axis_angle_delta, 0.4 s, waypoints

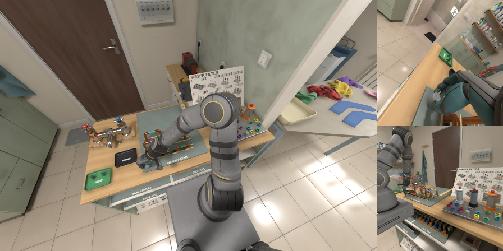R 324 264 888, 0 0 -100, 26 97 0, 15, tips 12 23 104, 18 51 106, 3 50 105. Base. Head -19 51. Camera 11 134 1546, 60 -20 -78, -32 -95 0

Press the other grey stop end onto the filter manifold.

position: 0.0 0.0 0.1; gripper: 0.1; thumb: 0.2 1.7 -0.6; index: -0.1 -1.2 -0.5; middle: 0.0 -0.4 -0.2
base: 0.0 0.0 0.0
